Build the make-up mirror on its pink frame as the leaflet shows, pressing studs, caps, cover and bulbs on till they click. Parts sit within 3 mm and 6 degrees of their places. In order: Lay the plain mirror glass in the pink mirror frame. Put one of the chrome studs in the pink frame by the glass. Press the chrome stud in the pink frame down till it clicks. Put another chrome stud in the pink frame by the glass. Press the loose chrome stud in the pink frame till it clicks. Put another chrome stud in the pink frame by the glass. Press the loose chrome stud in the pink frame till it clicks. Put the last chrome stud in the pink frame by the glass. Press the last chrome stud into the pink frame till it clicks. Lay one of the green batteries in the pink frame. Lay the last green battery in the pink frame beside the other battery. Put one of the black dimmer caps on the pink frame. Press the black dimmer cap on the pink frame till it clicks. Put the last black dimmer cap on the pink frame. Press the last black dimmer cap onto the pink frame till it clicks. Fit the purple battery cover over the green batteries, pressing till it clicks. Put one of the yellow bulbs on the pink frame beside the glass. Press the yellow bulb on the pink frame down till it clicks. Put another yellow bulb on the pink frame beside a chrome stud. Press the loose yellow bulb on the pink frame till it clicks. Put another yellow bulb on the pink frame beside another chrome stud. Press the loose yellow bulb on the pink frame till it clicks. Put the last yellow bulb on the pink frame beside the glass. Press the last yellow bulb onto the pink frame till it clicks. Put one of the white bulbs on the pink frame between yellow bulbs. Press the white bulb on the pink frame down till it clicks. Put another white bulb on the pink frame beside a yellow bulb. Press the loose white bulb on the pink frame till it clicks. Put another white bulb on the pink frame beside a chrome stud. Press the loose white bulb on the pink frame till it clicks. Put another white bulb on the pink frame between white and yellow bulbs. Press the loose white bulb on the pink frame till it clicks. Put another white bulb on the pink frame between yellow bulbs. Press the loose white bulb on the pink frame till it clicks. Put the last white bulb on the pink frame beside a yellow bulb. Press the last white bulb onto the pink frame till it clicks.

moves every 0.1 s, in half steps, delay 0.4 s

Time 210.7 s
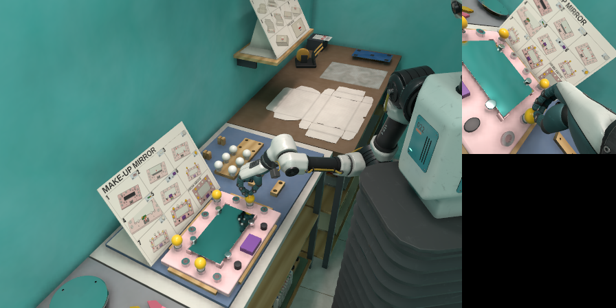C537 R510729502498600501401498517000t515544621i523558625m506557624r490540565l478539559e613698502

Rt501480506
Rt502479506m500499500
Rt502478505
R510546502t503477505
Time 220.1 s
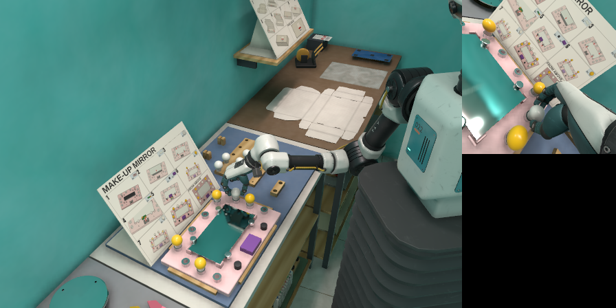C537 R499734509500600500402500518029t514525624i523569625m506569626r490543556l478542551e602696504

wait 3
R500496498500498500500t500507499i500497500m500496499
Rt500500501i500499500m500499500
Rt500498500i500502500m500502500
R500494498t500497500i500504500m500504500
R500486498500502500500t500498499
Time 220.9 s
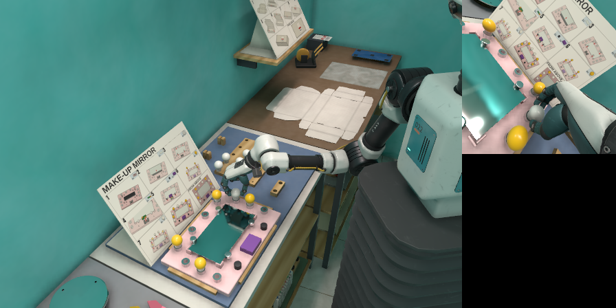C537 R498735509500600500402500518029t515525624i523569625m506569625r490543556l478542551e602696504

R498478500
R498474500r500500503l500499501
R498472500t501506500i500493500m500494500r500497510l501497509
R500478498t501512501i500487500m500488500
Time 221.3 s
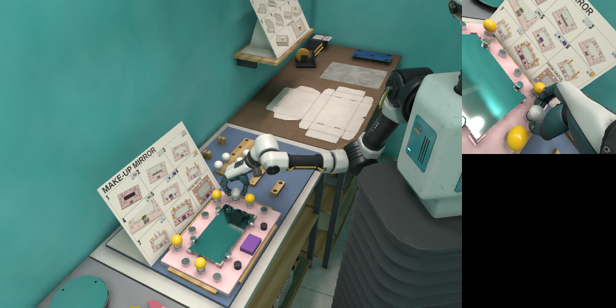C537 R498734509500600500401500517034t515522625i523571626m506572625r490543556l478542551e602696504

R500486498m500488500
Rt500506500m500494500
R500498498i500498499
R500500498t500509497i500495498m500495498r500500499l500501499
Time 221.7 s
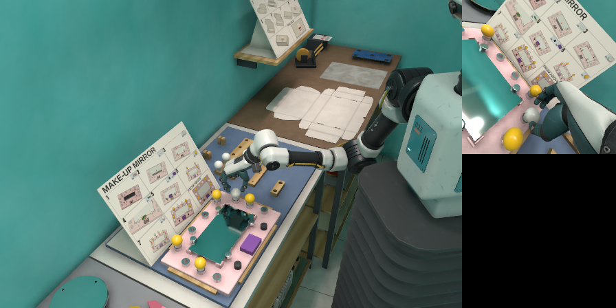C537 R498729509500600500402500518031t515524624i523569626m506570626r490541562l479539555e601695505

Rt500502500i500499500m500498500r501500500l500501500
R500500498t501510497i499495499m500495498r500500499l500500499
R500502498t502518493i498491497m500491496r500500497l500500498
R502508498t500497501i500502501m500501501r500500501l500500501
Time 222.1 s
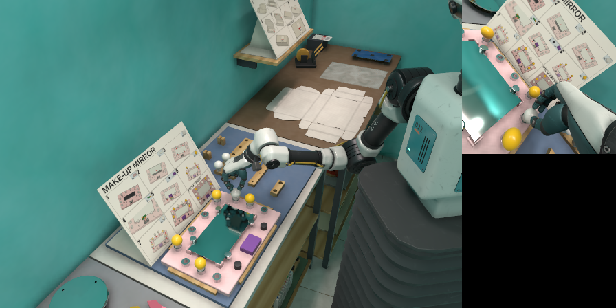C537 R498729509500600500402500518013t515532624i523560625m506561626r490540566l479539560e601695506

R503514496m500504502r500500501
R504520499t499488504
R504528499t498490503i501502500
R506532499t499493502m501504503
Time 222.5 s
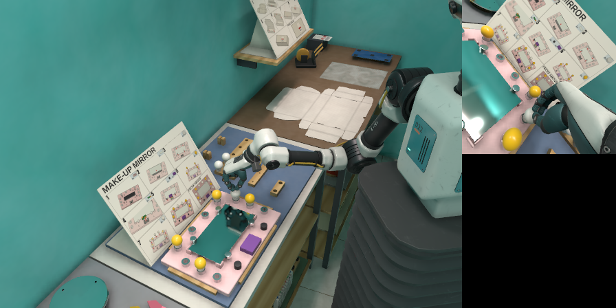C537 R498729509500600500402500518000t516544621i522553624m506553623r490540564l478539558e601695506

R508536499m501506504
R510542500
R510546500t499496501m501508505
R510546500m500509506
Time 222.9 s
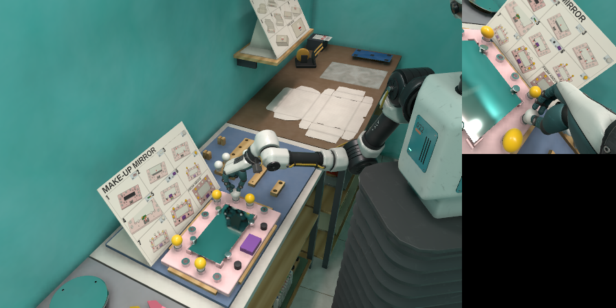C537 R498730509498600501402498518008t515534624i524559625m506555622r490540566l478539560e601695505

Rt498496501m500510506
Rm500510507
R510546500m501511507
Rm501512508
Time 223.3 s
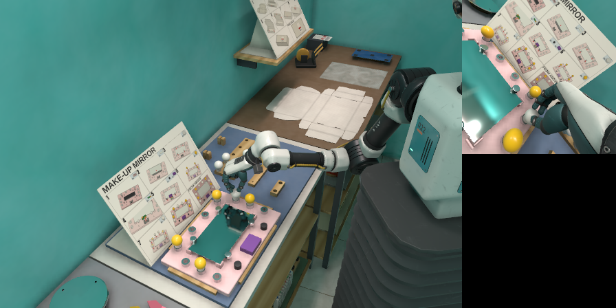C537 R498730509497600501402497517009t516534625i524559625m506556622r490540566l478539560e601695505

R510542500m501513508
R508534499m501514508
R506524499t498485500i500510500m501527507
R506512499t498483500m501530507
R504494501t499481499i500511500m500521502
R502466502i500509500m499501496
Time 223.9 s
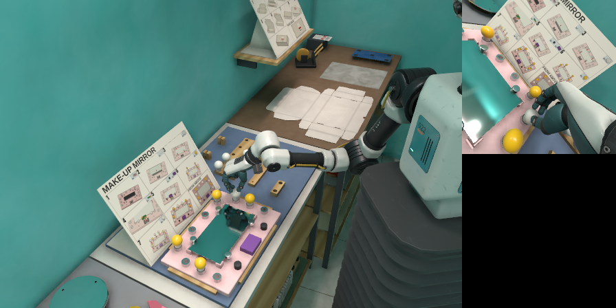C537 R498730509497600501402497518009t515534625i524559625m506555623r490540566l478539560e601695505

R506462523500506502500t501499500m499493496
R512480559500516500500t501503500m500493497
R514496590500522500500
R516502602502524500500
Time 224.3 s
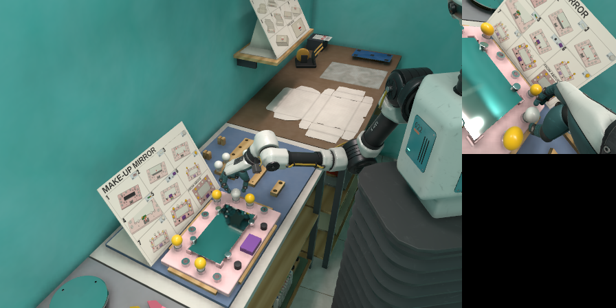C537 R498730510500600500402500518045t514517624i524570625m507583629r490540566l478539560e601695506

R518504605502524500500
R518504603500524500500
R518502603500522500500
R518500603502522500500
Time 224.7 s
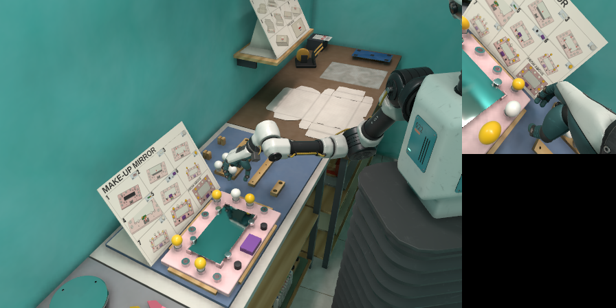C537 R500727523500600500404500529042t514518624i524575625m506575625r490540566l478539560e603690517

R521500601502522498500
R521500601500522500500
R522500595500522500500
R520500583500520500500
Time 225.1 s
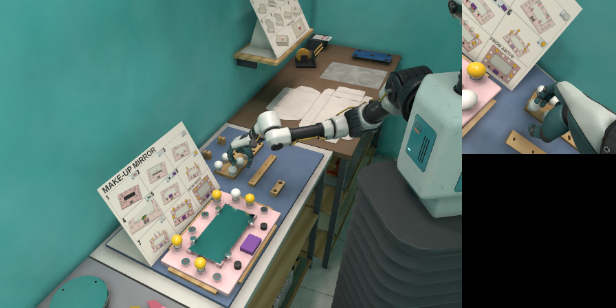C537 R504728545500600500410500544042t515518624i524575625m506575625r490540566l478539560e607679533

R515498564502516500500
R510498545502512500500
R506498523500508500500
R502496511
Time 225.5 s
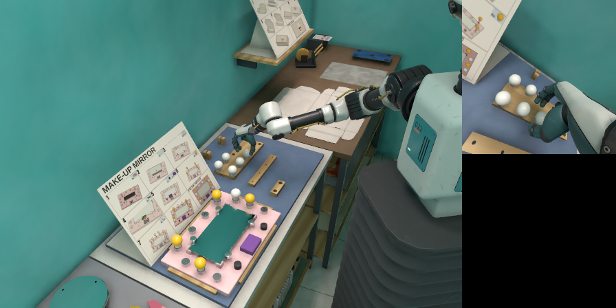C537 R509729566500600500419500558042t515518624i524575625m506575625r490540566l478539560e609668543

hold
R500496498502500500500
R501498496
hold
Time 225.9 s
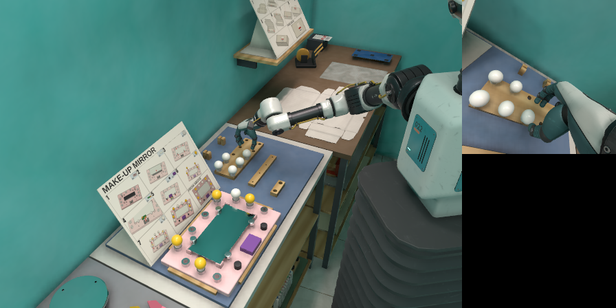C537 R511729575500600500423500564042t515518624i524575625m506575625r490540566l478539560e608664546

R501500496
R501512496500498500500
R503528496
R503538496
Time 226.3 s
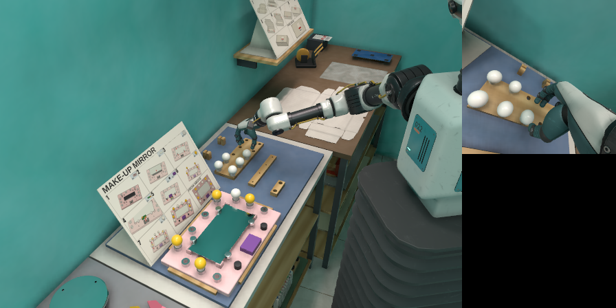C537 R510729575500600500424500564042t515518624i524575625m506575625r490540566l478539560e608664546

R501538496
R500528498
R500518498
R500508498
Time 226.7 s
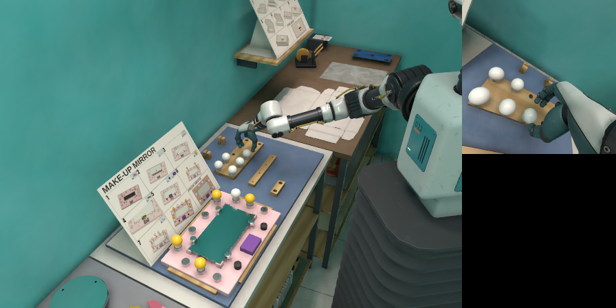C537 R511733575500600500423500564042t515518624i524575625m506575625r490540566l478539560e608667544

R500502498t500504500i500495500m500495500
hold
R500498498500502500500i500495500m500495500
Rt500504500i500495500m500495500
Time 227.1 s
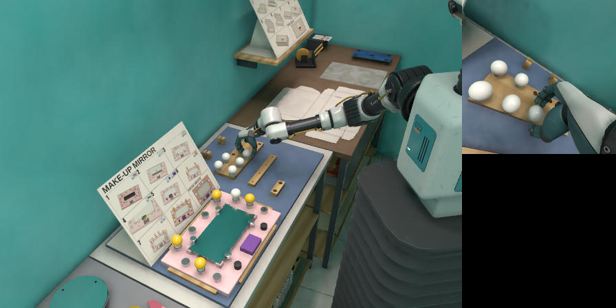C537 R511739575500600500423500564042t515518624i524575625m506575625r490540566l478539560e607673539

Ri500495500m500495500
Rt501500500i500495500m500495500
Rt500502500i499499500m500499500
Rt501508498i499498499m500498498r500500499l501500498
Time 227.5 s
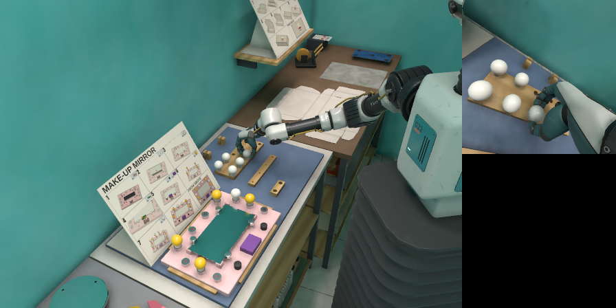C537 R511740575500600500423500564033t515522624i524570625m506570625r490540566l478539560e607673539

R503486496t501515497i499496499m500496498r500500497
R503466494500498500500t501515497i499494499m500494498l501500497
R507452473502490498500i499493498m500493498r500500497
R517454436503478496500i499492498m499492498r500500497l501500497
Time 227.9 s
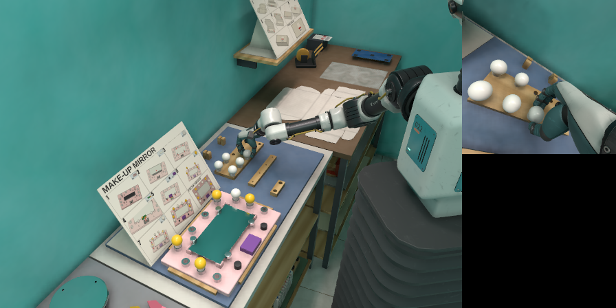C537 R511740575500600500423500564031t515521624i524567626m506567626r490540566l478539560e606673539

R525464405503470496500t501513497r500500497
R523474392501466496500r500500497l500500498
R520480388501466496500r500500497l500500498
R516484387500466498500
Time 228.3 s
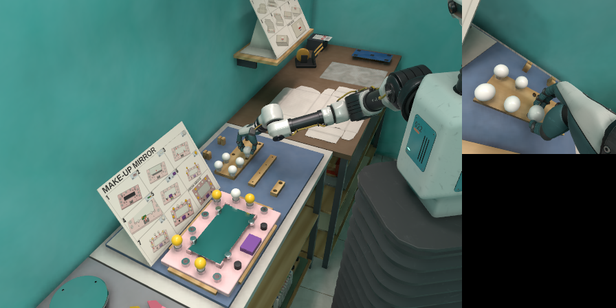C537 R512734571501600501421500561028t515524624i524567625m507567625r490540563l479539557e609669543

R516488387498468500500t500514497r500501498l500501498
R518490387498468500500
R518490389498468500500
R518490389498468500500r499501499l500501498
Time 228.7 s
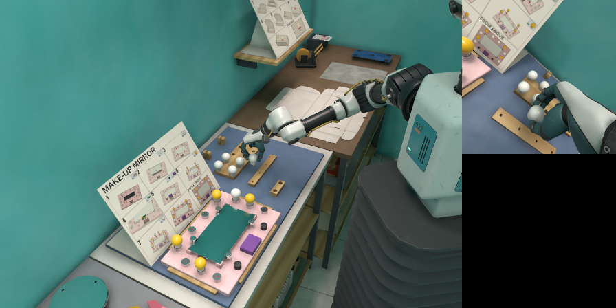C537 R516729549502600503409501540028t515524624i524567625m506567625r490540559l479539554e616662547

R518492389498466502500
R518496387498466502500
R513504395498468502500r500501499
R505510405498470502500
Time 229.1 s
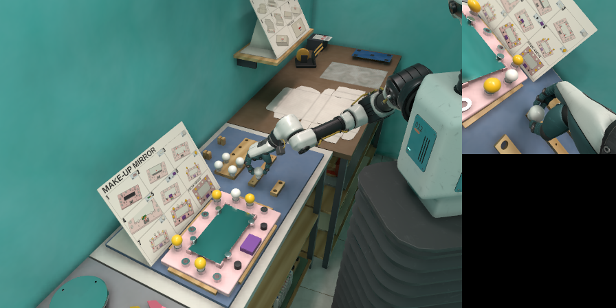C537 R520727527502600503402501518028t514524624i524567625m506567625r490541558l479540553e621670541

R501514425498474500500
R497514449498482500500
R497510471498488500500
R498506487
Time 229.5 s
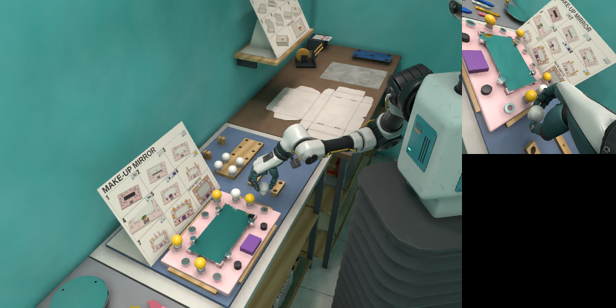C537 R523727504500600502400500495028t514524624i524567625m506567625r490542557l478541551e625686524

R499502496
hold
hold
R500498498
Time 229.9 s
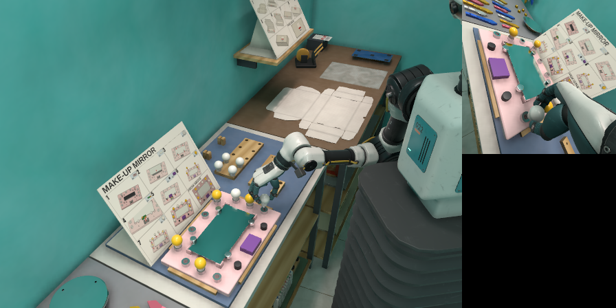C537 R523730495500600500402500483028t514524624i524567625m506567625r490542556l478541551e625694510

R501500496500500498500
R501502496499500496500
R501504496
R500506498
R500508498
R498508498
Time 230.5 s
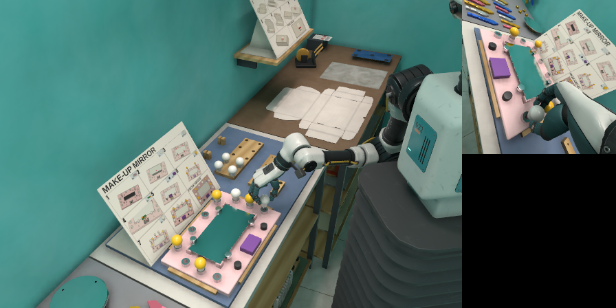C537 R523731495500600500402500483028t514524624i524567625m506567625r490542556l478541551e625694510

R499508496
R499506496
R500508498
R500508498
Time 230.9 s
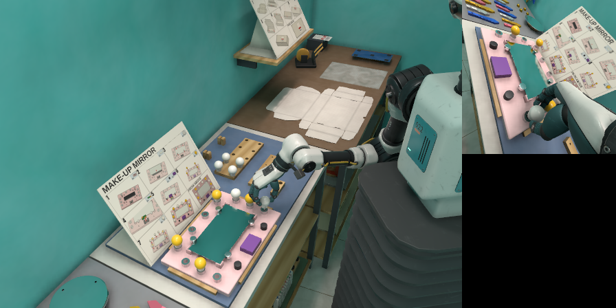C537 R523732495501600499402501483028t514524624i524567625m506567625r490542556l478541551e625694509

hold
hold
hold
Rt500507499i500497499m500497499
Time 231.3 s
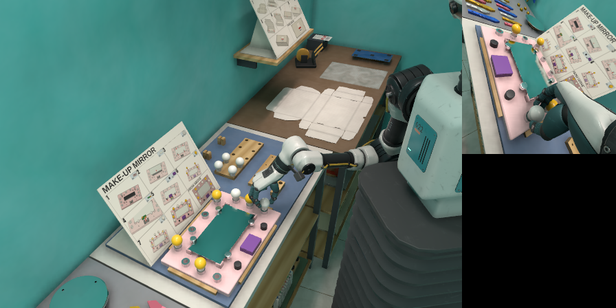C537 R523734494501600499402501483028t514524624i524567625m506567625r490542556l478541551e625695508

Rt499500500i500499500m500499500
R500498498t500498500i500502500m500502500
R500494498t500496500i500504500m500504500
R498486500i500504500
R498476500
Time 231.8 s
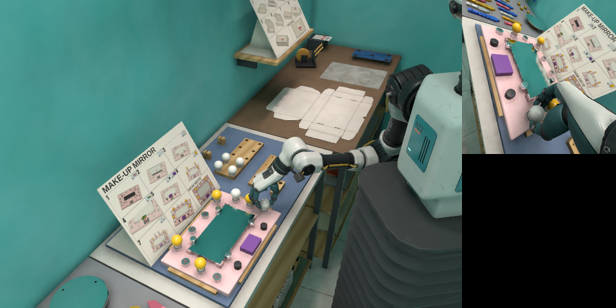C537 R523735494501600499402501483028t514524624i524567625m506567625r490542556l478541551e625695508

R496472499t501500500i500503500m500503500r500499502l501498502
R498472498t501507500i500494500m501494500r500498510l501498509
R498478498t501513500i500488500m501488500
R498486498t501512500i500488500
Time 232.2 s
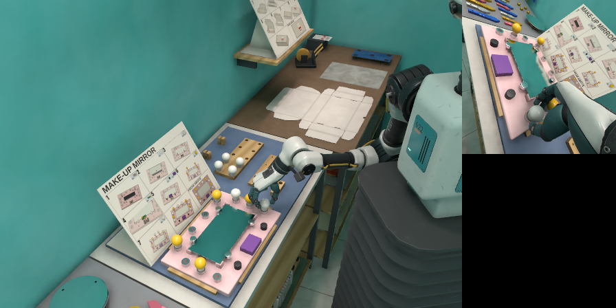C537 R523734495501600499402501483035t514520624i524570625m506571625r490542556l478541551e625695508

Rt501505499i499497499m500497499
R498498498t502521493i498489496m499490495r500501498l500500498
R500500498t500502500i500499500m500498500r500501500l500499500
R500502498m500499501r500500501l500500501
